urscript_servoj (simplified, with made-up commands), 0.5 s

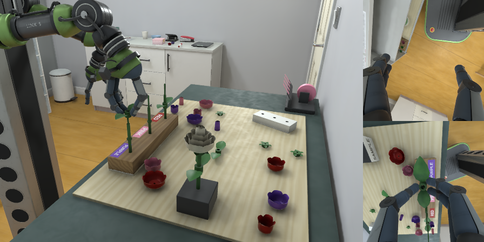R joints 5 -29 128 -10 -60 -164, 342 -261 1021, 0 0 -100, -95 32 0, 14, tips 0 -17 146, 12 14 147, -12 14 147. L joints -1 -39 108 0 -100 1, 140 221 868, 15 0 -99, -99 0 -15, 126, tips 0 75 145, 12 -74 147, -12 -74 147. Torso joints 831. Base. Camera 489 -948 1308, -1 91 -42, 100 1 0
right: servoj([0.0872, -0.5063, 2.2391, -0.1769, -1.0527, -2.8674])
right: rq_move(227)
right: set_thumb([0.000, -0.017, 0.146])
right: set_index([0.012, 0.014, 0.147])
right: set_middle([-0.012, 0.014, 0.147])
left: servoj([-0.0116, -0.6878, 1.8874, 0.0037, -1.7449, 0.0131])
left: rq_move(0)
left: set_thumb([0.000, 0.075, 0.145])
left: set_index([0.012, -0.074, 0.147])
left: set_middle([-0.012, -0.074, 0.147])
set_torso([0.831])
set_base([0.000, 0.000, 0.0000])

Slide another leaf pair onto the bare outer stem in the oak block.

right: servoj([0.0908, -0.5084, 2.1418, -0.1787, -0.9533, -2.8610])
right: rq_move(254)
right: set_thumb([0.000, -0.014, 0.145])
right: set_index([0.012, 0.011, 0.146])
right: set_middle([-0.012, 0.012, 0.146])
set_base([0.000, 0.000, -0.0004])
